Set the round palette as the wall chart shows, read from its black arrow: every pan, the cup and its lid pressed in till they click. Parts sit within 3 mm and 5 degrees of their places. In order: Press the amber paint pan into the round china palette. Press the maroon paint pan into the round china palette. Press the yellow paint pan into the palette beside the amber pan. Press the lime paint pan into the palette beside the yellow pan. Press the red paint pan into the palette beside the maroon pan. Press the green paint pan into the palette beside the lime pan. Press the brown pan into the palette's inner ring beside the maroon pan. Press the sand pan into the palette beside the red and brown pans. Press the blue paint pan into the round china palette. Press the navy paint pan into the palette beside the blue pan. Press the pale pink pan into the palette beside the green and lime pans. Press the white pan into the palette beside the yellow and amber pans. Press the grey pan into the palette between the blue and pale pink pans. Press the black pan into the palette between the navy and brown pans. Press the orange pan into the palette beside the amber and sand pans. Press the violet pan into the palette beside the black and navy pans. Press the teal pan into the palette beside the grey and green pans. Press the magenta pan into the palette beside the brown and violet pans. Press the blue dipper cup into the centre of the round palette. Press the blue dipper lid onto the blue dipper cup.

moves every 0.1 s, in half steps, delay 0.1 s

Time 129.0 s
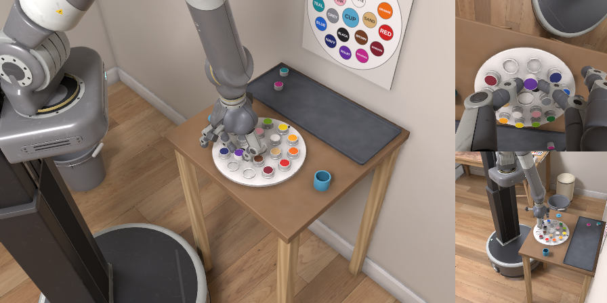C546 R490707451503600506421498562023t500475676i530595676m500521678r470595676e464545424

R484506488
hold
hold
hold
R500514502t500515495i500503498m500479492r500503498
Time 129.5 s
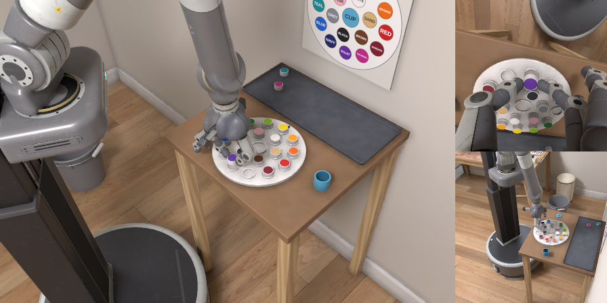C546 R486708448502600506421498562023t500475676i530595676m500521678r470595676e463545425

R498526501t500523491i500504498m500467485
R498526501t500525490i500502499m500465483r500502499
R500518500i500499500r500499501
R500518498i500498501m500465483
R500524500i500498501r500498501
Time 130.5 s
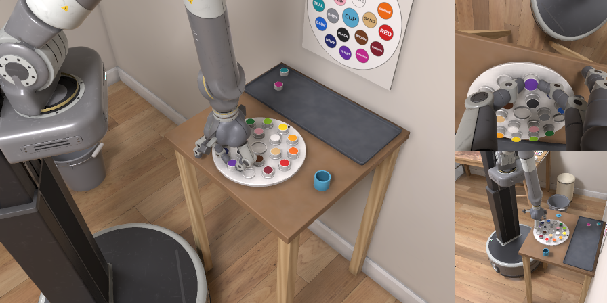C546 R486714448503600506421498562021t500477675i530595676m500521677r470595676e468549431

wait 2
R500500502t500517493m500472488
R500498502t500506498m500490497
Rt500499500m500501500
R500498500t500498500m500502500
R500498500t500497500m500503500
R500494500t500497500m500503500
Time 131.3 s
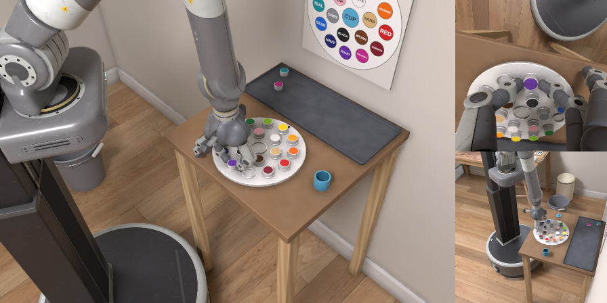C546 R486714448502600506421498562025t500474675i530595676m500523678r470595676e467548429

R500478500t500490500i500514493m500510500r500514492
R500464502t500492500i500520489r500517491
R509470523i500522486r500517490
R519486546502502500500i500515489r500515490
R531494574i500511491r500513490
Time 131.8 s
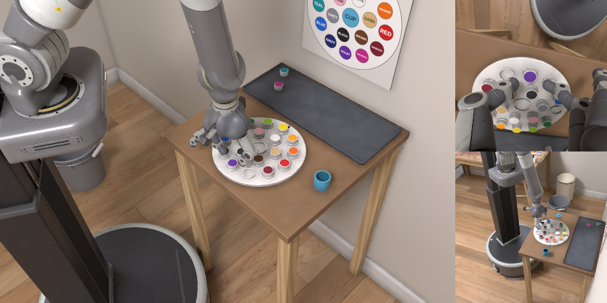C546 R487708450502600506421498562043t500466675i530612667m500532678r470610668e463545426

R537496590500502498500i500507494r500511492
R538498594500502498500i500505496
R538498596r500503497
R540498595502502499500
R538498594502502499500
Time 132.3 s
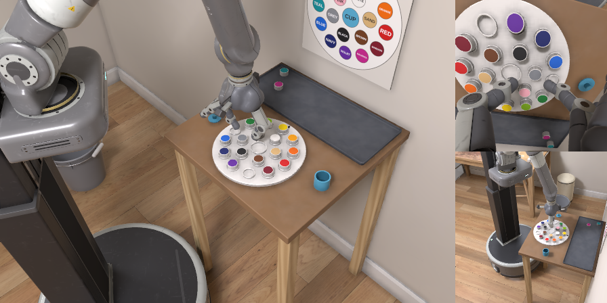C546 R497707474503600507423498563045t500465675i530624657m500533678r470624658e467549436

R538500596502502499500
R540500596502502499500
R540502595500502498500
R540502595500502498500
R538502596502502499500
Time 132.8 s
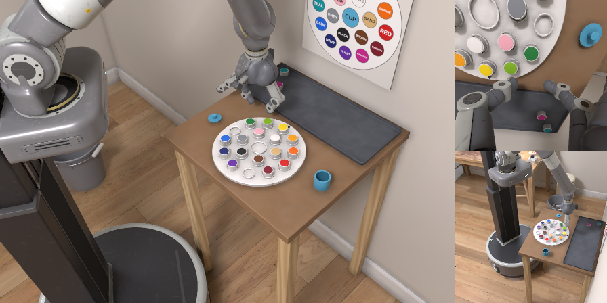C546 R508707500504600508424498565045t500465675i530625657m500533678r470624657e473557448

R538502596502502499500
R540502595503502497500
R540504595503502497500
R540504595
R538504594500502498500
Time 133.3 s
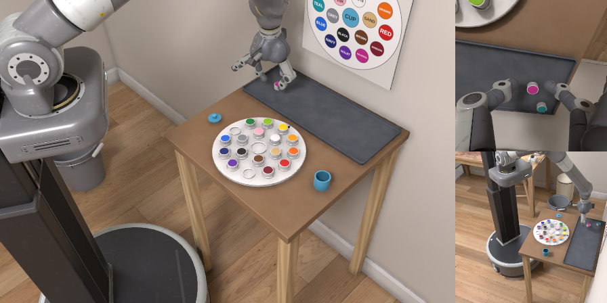C546 R519708527505599509425498566045t500465675i530625657m500533678r470624657e476569462

R536506587502504499500
R530508578503502497500
R525508558503502497500
R517508539
R508504518
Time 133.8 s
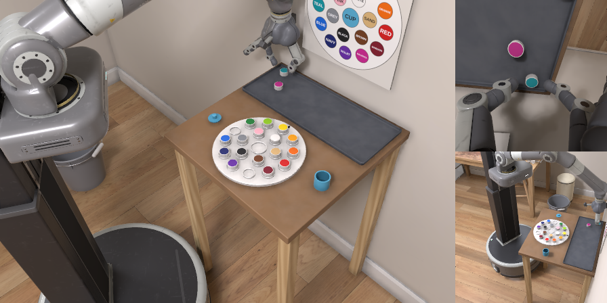C546 R528709549506599510427498568045t500465675i530625657m500533678r470624657e477585475

hold
hold
R500500498
hold
hold
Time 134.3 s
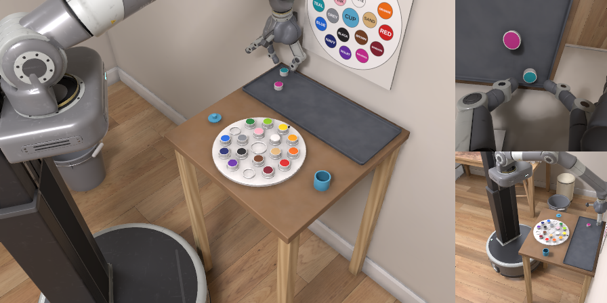C546 R529710551506599510427498568045t500465675i530625657m500533678r470624657e477586477

R500518500t500508500m500492500
R500536498t500511500m500488500
R500532498t500511500
R502510500t500511500m500489500
R500500500t500501500m500497499r500500501
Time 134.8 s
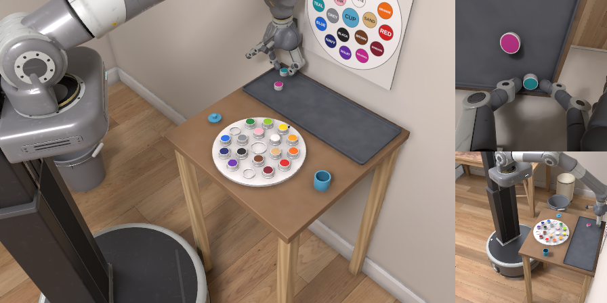C546 R529716551506599510427498568028t500473675i530625657m500524678r470624657e477590478

Rt500503499i500496504m500493497r500497503
Rt500506497i500493506m500488495r500493506
Rt500507497i500493506r500493506
Rt500508497i500492506m500488496r500492506
R500496500i500492506r500492506
